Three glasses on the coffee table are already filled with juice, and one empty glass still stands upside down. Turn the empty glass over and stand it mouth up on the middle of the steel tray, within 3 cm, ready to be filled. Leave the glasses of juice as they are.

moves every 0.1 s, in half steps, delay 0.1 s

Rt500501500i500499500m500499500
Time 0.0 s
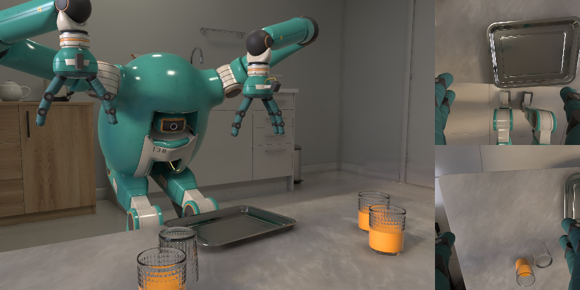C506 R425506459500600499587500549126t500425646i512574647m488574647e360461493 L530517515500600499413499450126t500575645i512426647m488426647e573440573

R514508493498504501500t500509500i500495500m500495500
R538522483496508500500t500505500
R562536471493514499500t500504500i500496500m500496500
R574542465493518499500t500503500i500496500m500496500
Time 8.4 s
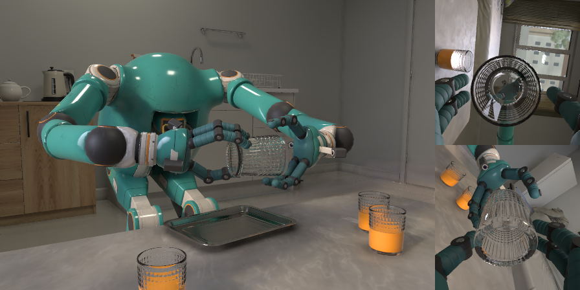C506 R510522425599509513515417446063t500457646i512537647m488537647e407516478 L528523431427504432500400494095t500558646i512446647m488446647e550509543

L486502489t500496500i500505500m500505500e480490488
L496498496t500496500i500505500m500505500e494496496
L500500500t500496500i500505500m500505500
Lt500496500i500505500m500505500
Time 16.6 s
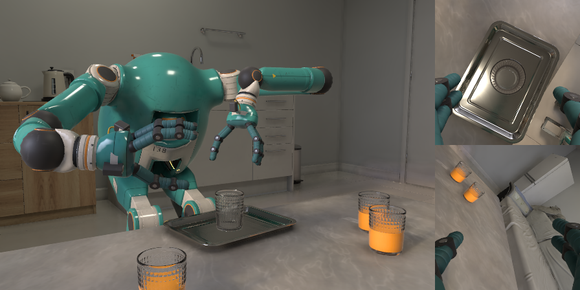C506 R486523418599509513515417445110t500436646i512563647m488563647e397515478 L514535508480591463413500549114t500566646i512435647m488435647e586481573

hold
hold
hold
hold
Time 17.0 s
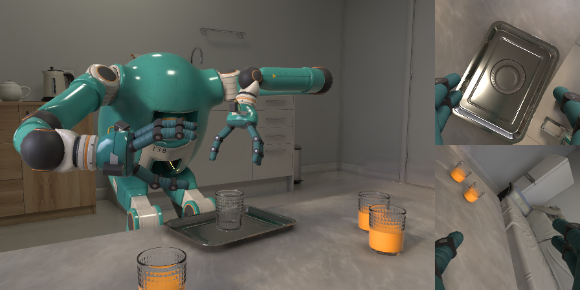C506 R486523418599509513515417445110t500436646i512563647m488563647e397515478 L514535508480591463413500549114t500566646i512435647m488435647e585481573

done
